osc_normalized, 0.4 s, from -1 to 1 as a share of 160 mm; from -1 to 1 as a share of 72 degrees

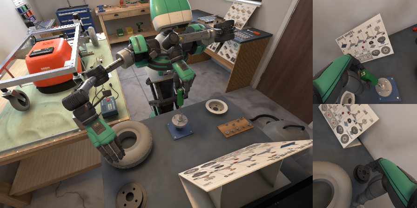R 599 -460 191, 0 0 -100, 89 46 0, 96, tips 15 -10 124, 21 99 126, 4 104 126, -12 104 122, -28 102 103. L 497 -124 269, 5 -8 -100, -95 -31 -2, 16, tips 14 -26 125, 15 -68 125, 7 -45 62, -10 -43 56, -22 -42 51. Base. Camera 950 -368 690, -70 19 -69, 33 94 -7

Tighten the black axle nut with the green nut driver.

[0.000, 0.000, 0.000, 0.000, 0.000, 0.000, -1.00, 0.000, 0.000, 0.000, 0.000, 0.000, 0.000, 0.000, 0.000, 0.000, 0.000, 0.000, 0.000, 0.000, 0.000, 0.000, -0.001, 0.002, 0.010, 0.003, 0.004, 0.000, 0.45, -0.001, 0.053, 0.001, -0.002, -0.050, 0.001, 0.000, 0.006, 0.025, 0.001, 0.014, 0.014, -0.002, 0.006, 0.006, 0.000, 0.000, 0.000]
